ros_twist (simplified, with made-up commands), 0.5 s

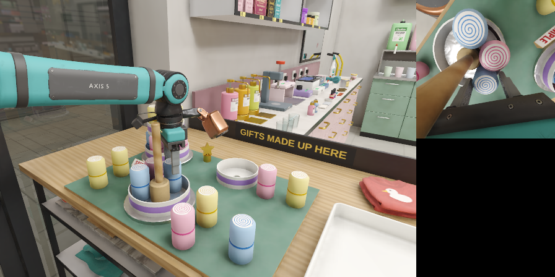R 674 135 107, 0 0 -100, 17 99 0, 57. Camera 384 -461 446, 53 76 -36, 82 -57 1

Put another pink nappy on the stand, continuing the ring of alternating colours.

twist: {linear: {x: 0.013, y: -0.091, z: 0.133}, angular: {x: 0.00, y: -0.01, z: -0.42}}
gripper: {position: 0.062}
